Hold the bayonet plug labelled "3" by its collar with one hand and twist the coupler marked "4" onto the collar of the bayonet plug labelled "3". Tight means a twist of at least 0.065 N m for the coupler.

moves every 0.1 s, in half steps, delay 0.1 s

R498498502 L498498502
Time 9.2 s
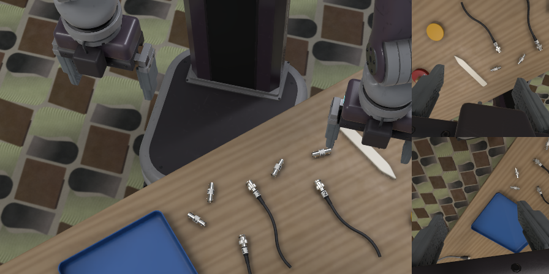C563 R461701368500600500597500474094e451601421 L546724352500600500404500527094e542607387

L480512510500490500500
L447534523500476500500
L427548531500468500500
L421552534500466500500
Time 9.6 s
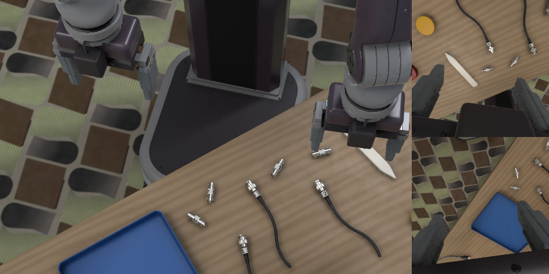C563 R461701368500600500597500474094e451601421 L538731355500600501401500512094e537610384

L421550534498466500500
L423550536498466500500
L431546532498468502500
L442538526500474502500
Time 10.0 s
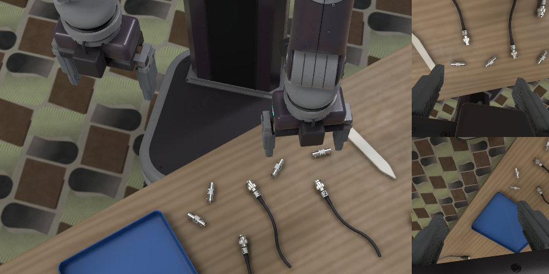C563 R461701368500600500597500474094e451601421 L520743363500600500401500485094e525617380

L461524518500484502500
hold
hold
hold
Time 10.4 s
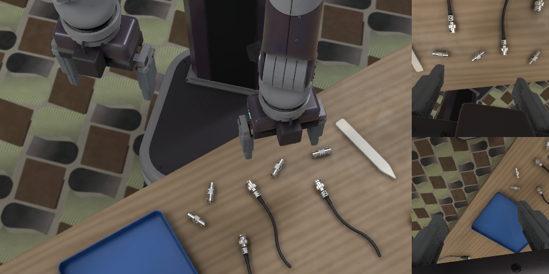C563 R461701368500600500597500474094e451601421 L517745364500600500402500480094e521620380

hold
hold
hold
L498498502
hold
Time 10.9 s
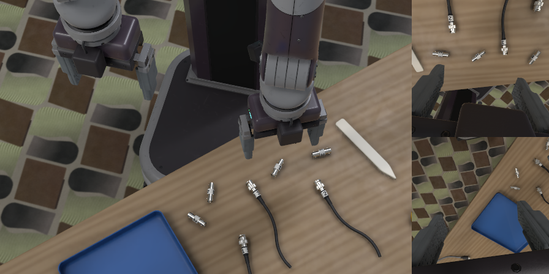C563 R461701368500600500597500474094e451601421 L517745364500600500402500481094e521620380

L498498502
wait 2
R500498502500464500500 L483524487500484500479
R500498502500426500500 L468552472500470500460
R498500502500412500500 L463568467500464500460
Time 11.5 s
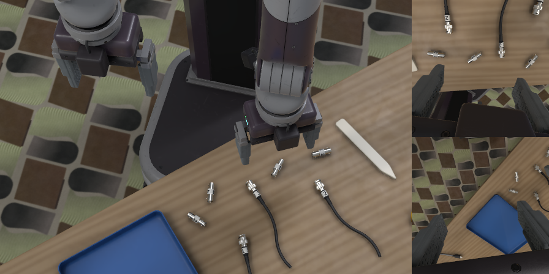C563 R461701368500600500600500500094e451601421 L513751361500600501405500470094e518626376

R498500502500412500500 L465568468498466500460
R500498502500412500500 L473562477498472500500
R501498504500416500500 L483552485498478500500
R501498504500448500500 L491530496498488500460
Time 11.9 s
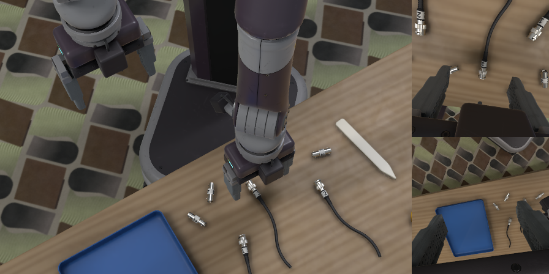C563 R461701368500600500580500560094e451601421 L508765356500600501413501450054e513639371

L496510501498496500476
R498498502500498500500
hold
hold
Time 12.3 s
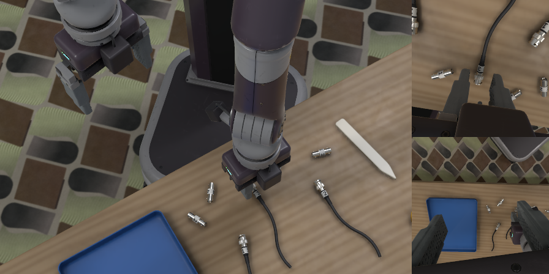C563 R460701368500600500574500567094e451601421 L507766356500600500414500449030e513641371

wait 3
R501498504
R501496504
hold
hold
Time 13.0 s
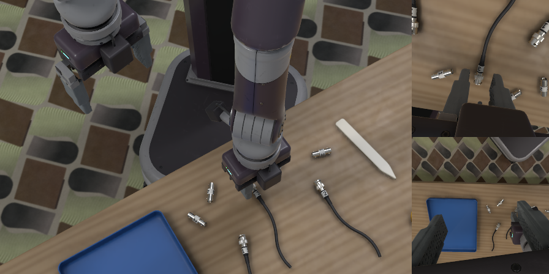C563 R461701368500600500574500567094e451601421 L507766356500600500414500449030e513641371

hold
L502522500501500496500
L504542497503500493500
L502540498
L500524500
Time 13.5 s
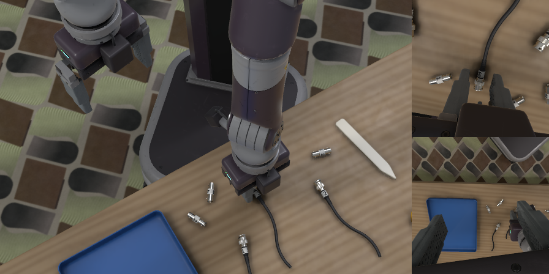C563 R461701368500600500574500567094e451601421 L508772355503600502414503449030e512647369

L500510502
L501504504500500500500
hold
hold
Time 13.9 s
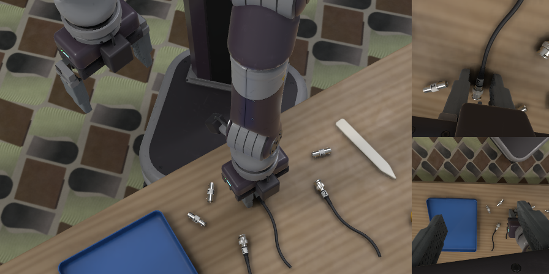C563 R461701368500600500574500567094e451601421 L508774355503600501414503449030e512648369

L499502504502500500493
L499500506502500500471
hold
hold
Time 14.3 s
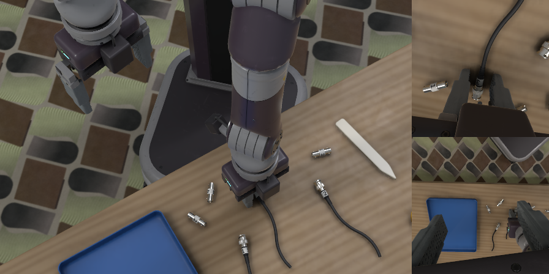C563 R461701368500600500574500567094e451601421 L508774355502600502414503449030e512648369

hold
hold
L501500504
L501496504
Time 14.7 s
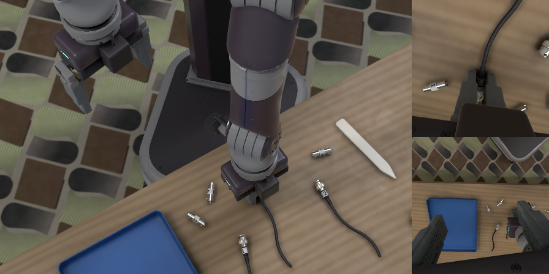C563 R461701368500600500574500567094e451601421 L507774355503600502414503449013e512648369

L501470504
R498500502500494500500 L500444500498502500500
R499498504500464500500 L503434495489512504500
R501498504500434500500 L505436493479520508500
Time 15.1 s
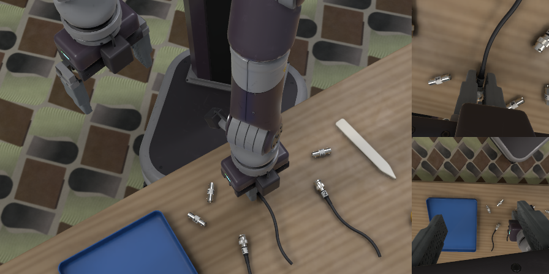C563 R460701368500600500571500570094e451601421 L507766355502600500413502450013e513639371

R500498502498426500500 L508442490478520514500
R500498502498432500500 L508450488483514518500
R500500500500432500500 L508452488484510522500
R500500500500426500500 L509448486483508528500
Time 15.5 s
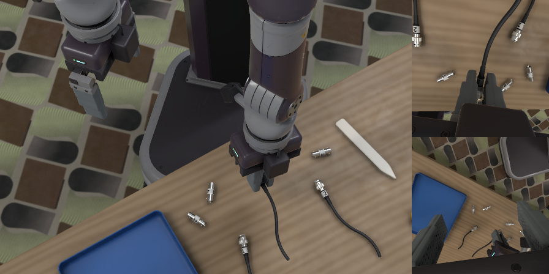C563 R461701368500600500526500597094e451601421 L509754352490599486408486463013e520628372

R501498504500418500500 L511442485484508534500
R501498504500414500500 L511440485487506537500
R506510501500422500483 L513442485489506539500
R520542496502442502500 L515442485491508538500
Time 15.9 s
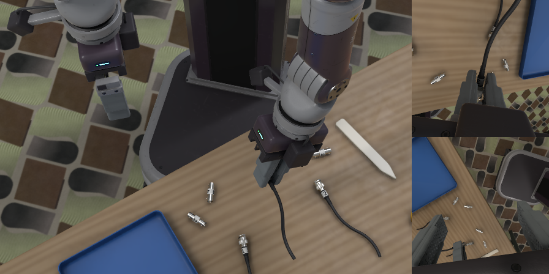C563 R461701368500600500466500594093e451601421 L512742349466591477413460470013e535620373

R531570492504456501481 L517442482493510538500
R539582490502462502500 L517442484495514538500
R541582490502464502483 L518442486496522533500
R541582492503464504500 L518440490497528527500
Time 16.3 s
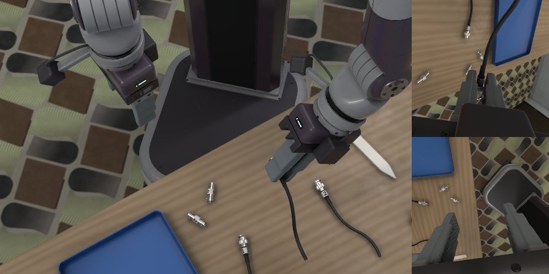C563 R468716366498600503437497577047e458611411 L515730345442578477425438480013e549617375

R539582490501464504483 L517446495500530520500
R539582490500464502500 L514458497500528512500
R539584490500464502500 L510472498501522506500
R537582491501464504500 L504486499
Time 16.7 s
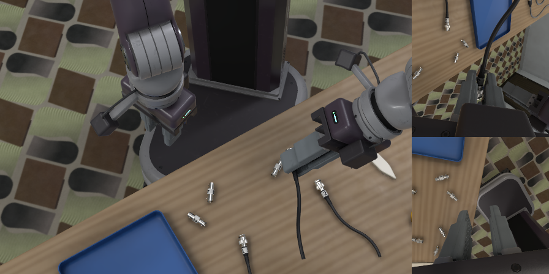C563 R477734363494600504418493557027e466626402 L519720343429570491430429495013e554616376

R537580491501464504500
R535578491500464502500
R529576492500464502500
R525574491498464502500
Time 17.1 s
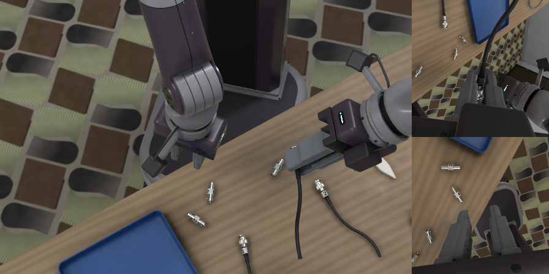C563 R485751361490599505406489533027e473642397 L520719343429570493430428497013e554616376

R521566492498466502500
R515552495498472502500
R510536498498480502500
hold
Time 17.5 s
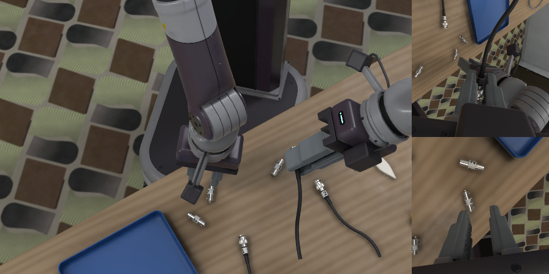C563 R489764359486599502401486510027e477654396 L520719343429570493430428497013e554616376

R500502500
R498498500498500498500
hold
R498498502
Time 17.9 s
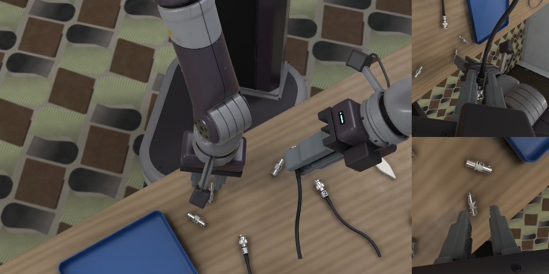C563 R489766359486599501401486508027e477654396 L520719343429570493430428497013e554616376

R501506504
R507524507500502500500
R509536506
R505530505
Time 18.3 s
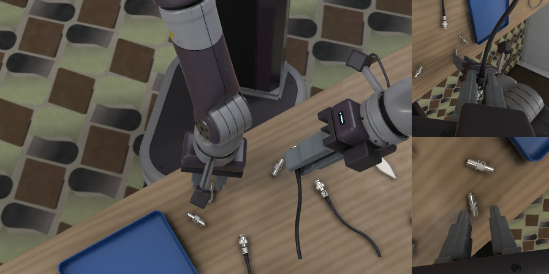C563 R490770359486599502401486509027e478659396 L520719343429570493430428497013e554616376

R500518502
hold
hold
hold
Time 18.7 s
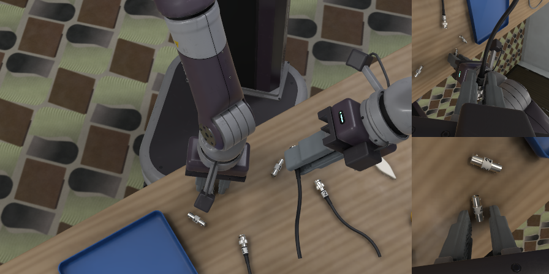C563 R491772360487599501401487509026e479660396 L519719343429570493430428497013e554616376

R500504500500502500493
R500502500500502500474
hold
hold
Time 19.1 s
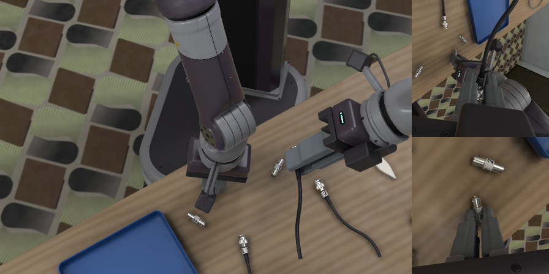C563 R491772359487599501401487509010e479661396 L520719343429570493430428497013e554616376

hold
R496496503
R496472503
R498444500496498501500
R500434498486494501500
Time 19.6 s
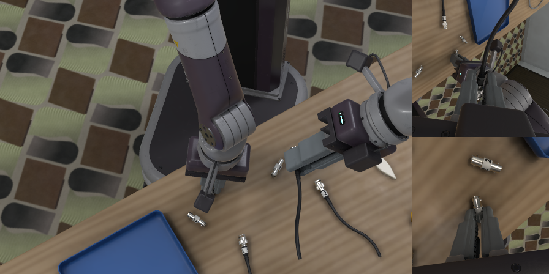C563 R491767359487599500401487509010e478655396 L519719343429570493430428497013e554616376

R502438498475490499500
R506436499470490494500
R508436500473490485500
R509438504477492478500
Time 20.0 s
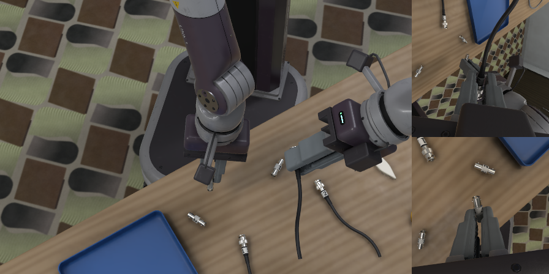C563 R492755358491598482400491505010e477639403 L520719343428569493431428497013e554616376

R509440506482494473500
R512446508488496470500
R511452506492496471500
R511454502496498472500
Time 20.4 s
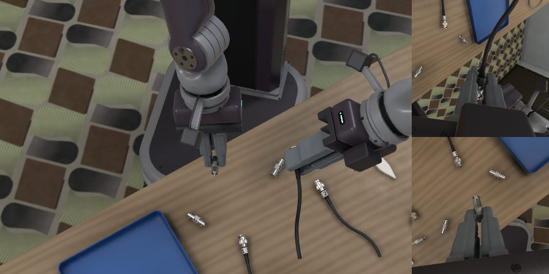C563 R494743359511595470401512500010e472627406 L519719343429570493430428497013e554616376

R511458506500498469500
R515460511502498467500
R516458511505498464500
R516458509509496464500 L493498504
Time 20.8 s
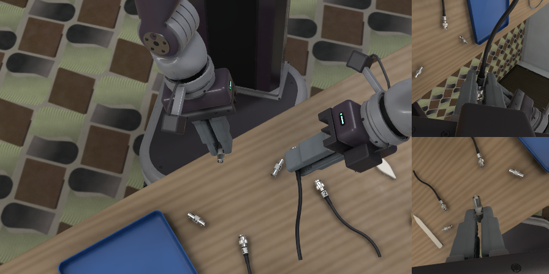C563 R497734360532590470406534499010e467617402 L520719343429570493431428496013e554616376

R518460507511494465500 L482498502
R519464504514492467500 L471498500
R521466502516490466500 L467498500
R522466500516488470500 L467498500
